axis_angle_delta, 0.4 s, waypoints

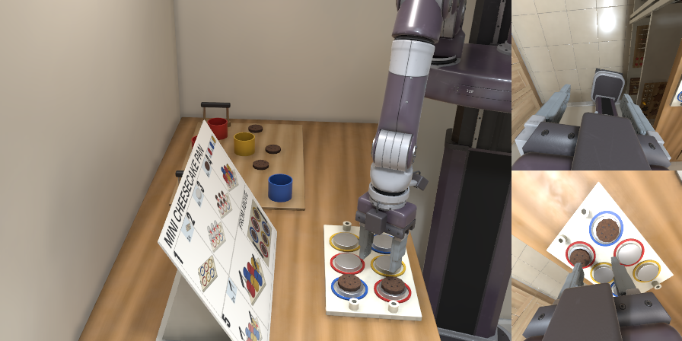R 513 -213 929, 0 0 -100, -37 -93 0, 53. L 442 213 1093, 0 0 -100, 0 -100 0, 94. Base. Camera 1437 -149 1594, -84 -28 -47, -32 95 0

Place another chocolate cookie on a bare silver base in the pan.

right position: -8.6 -14.3 0.4; rotation: -0.02 1.00 -0.04 0.2
left position: 0.0 -0.1 0.0; rotation: 0.60 -0.80 0.05 0.1
base: 0.0 0.0 0.0
